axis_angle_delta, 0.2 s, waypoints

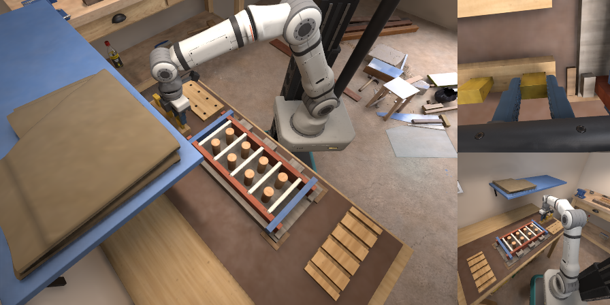R 185 -554 83, 0 -1 -100, 75 67 0, 29. Base. Camera 671 -382 683, -49 0 -87, 2 100 -1

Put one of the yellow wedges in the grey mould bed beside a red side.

position: 0.0 0.0 1.8; rotation: -0.94 -0.33 -0.08 0.1; gripper: 0.0
base: 0.0 0.0 0.0
